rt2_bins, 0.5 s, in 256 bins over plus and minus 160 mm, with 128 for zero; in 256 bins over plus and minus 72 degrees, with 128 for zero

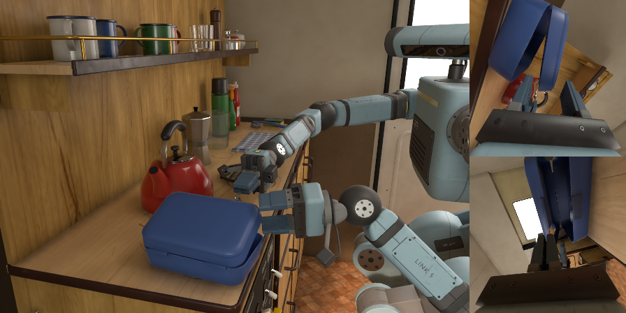R 566 443 910, 18 97 -14, -5 -13 -99, 3. L 494 546 902, 97 21 -12, 4 35 94, 50. Camera 381 1182 1212, 25 -92 -29, -96 -27 0

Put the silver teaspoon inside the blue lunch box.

0 127 126 128 128 128 128 255 146 148 148 98 132 127 132
